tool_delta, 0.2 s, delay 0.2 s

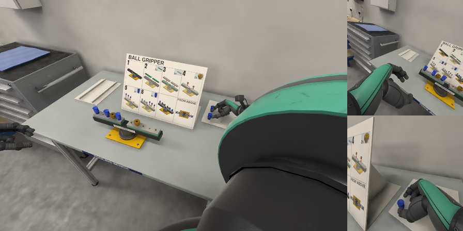R 214 511 549, -68 72 15, 15 -6 99, 19, tips 15 23 124, 15 71 126, 6 44 74, -10 40 66, -22 39 59. L -455 383 284, 66 64 39, 51 0 -86, 40, tips 15 -19 124, 24 -75 125, 7 -74 125, -10 -40 66, -22 -39 59. Base. Head -42 43. Camera 567, 1 70 72, 100 -2 0

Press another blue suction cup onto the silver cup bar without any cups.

R496502521500500500499t500500500i500499500m500500500r500500500l500500500 L500499500500500500501t500500500i500500500m500500500r500500500l500500500 B500500500 E501500
